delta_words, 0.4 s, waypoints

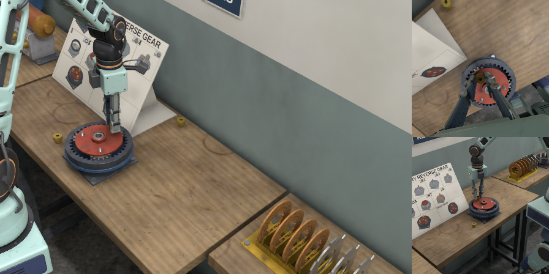R -191 824 1037, 0 100 0, 45 0 -89, 25. Base. Camera 934, 5 64 77, 100 -7 0

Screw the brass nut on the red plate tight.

R right 1 near 1 cw 56 close 10
